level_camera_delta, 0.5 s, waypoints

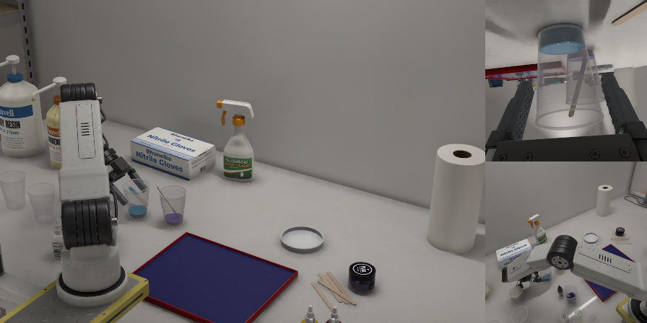R -267 977 1763, 65 64 -40, 52 0 85, 68. Camera 1035, 0 45 89, 100 -1 0

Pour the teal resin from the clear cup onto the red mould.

R508508495
